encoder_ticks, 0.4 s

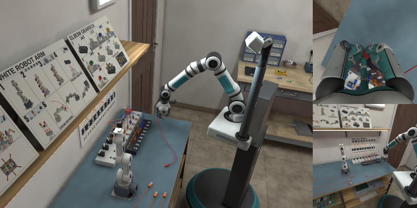R joints -19 29 109 -16 38 -62, 569 135 93, 13 -14 -98, -6 99 -15, 22, tips 0 -19 144, 14 -5 144, 13 13 145, -14 13 145, -16 -5 144. Torso joints 622. Base. Camera -298 1647 1289, 44 -72 -53, -84 -55 5
1826,2380,3292,1862,2479,1343,22,0,-19,144,14,-5,144,13,13,145,-14,13,145,-16,-5,144,622,0,0,2048

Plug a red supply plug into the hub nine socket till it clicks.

1873,2373,3280,2098,2445,1237,7,0,-20,145,14,-4,143,9,14,144,-10,13,144,-16,-5,144,622,0,0,2048
